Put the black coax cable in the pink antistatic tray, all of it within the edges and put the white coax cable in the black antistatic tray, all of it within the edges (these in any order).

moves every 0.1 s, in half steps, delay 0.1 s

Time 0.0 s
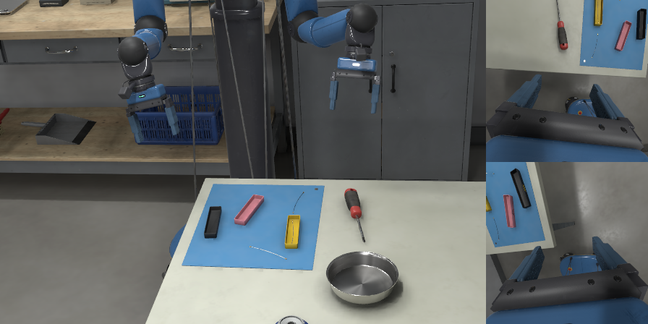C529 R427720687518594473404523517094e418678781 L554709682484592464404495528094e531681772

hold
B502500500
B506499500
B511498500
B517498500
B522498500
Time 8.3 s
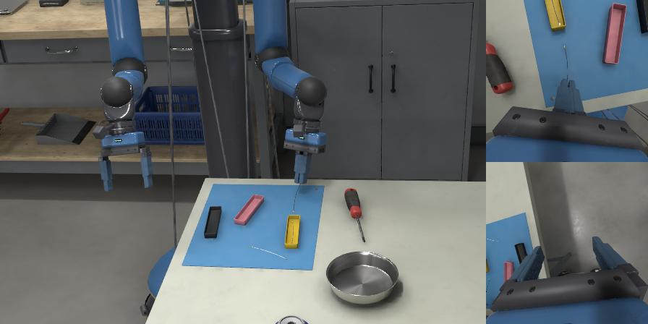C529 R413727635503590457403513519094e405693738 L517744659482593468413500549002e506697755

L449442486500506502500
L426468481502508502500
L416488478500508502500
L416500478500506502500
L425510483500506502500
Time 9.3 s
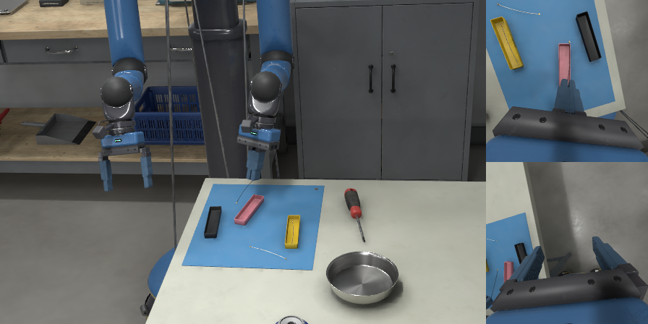C529 R413727635503590457403513519094e405693738 L487737652478593470418499557002e509698748

hold
hold
hold
hold
hold
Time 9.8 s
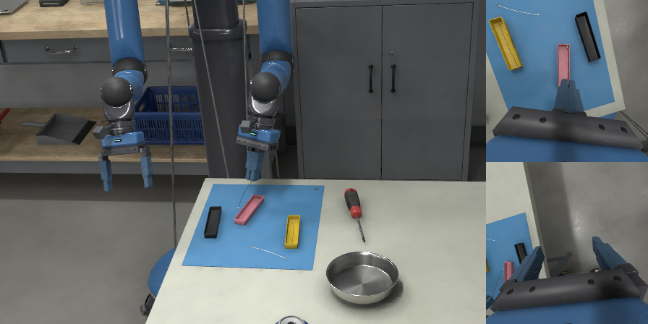C529 R413727635503590457403513519094e405693738 L487737652478593470418499557002e509698748

hold
hold
hold
L500510500
L502522500
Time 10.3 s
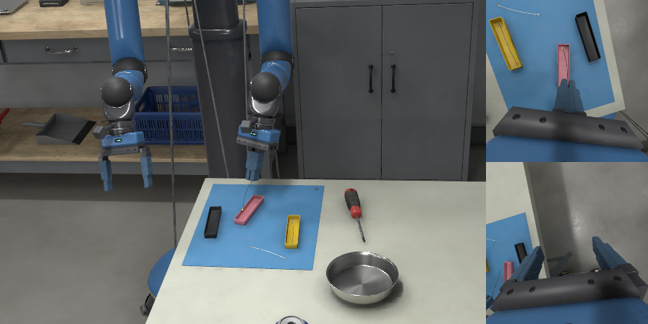C529 R413727635503590457403513519094e405693738 L487737652478593470418499557002e509698748

L502532500
L502536500
L502534500498494498500
L502528500498488498500
L500522500500488500500
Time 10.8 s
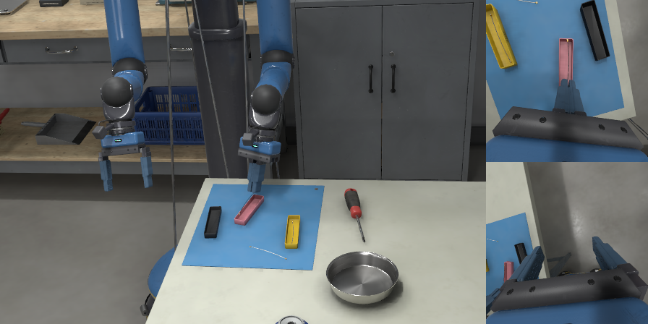C529 R413727635503590457403513519094e405693738 L488746652480593469416500555002e509697749

L500518500500488502500
L502516500500490500500
L502512500500492500500
L500510500500492500500
L500510500500494500500
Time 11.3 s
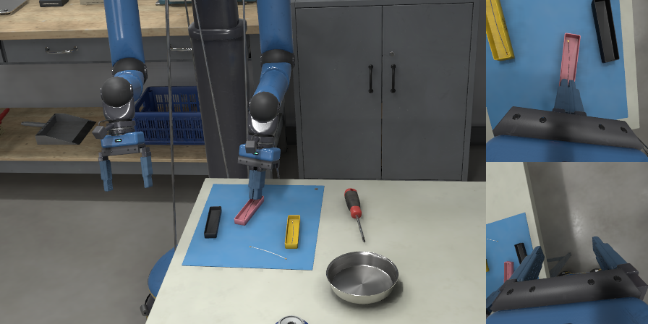C529 R413727635503590457403513519094e405693738 L488751652483593467411500546002e510697750

L500508500
L500506500500498500500
hold
hold
hold
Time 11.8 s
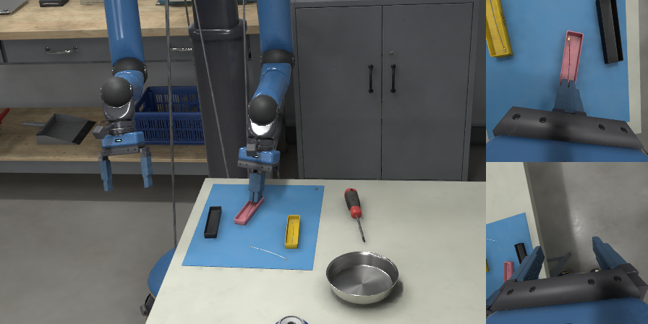C529 R413727635503590457403513519094e405693738 L488752652484593467410500544002e510697750

L500500500500500500510
L500500500500500500506
hold
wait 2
L500500500500500500497
hold
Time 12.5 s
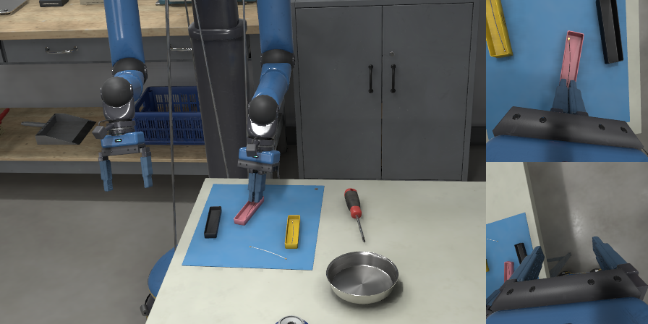C529 R413727635503590457403513519094e405693738 L488752652484593467410500544006e510697750

L500500500500500500508
hold
L500500500
hold
hold
L500500500500500500497
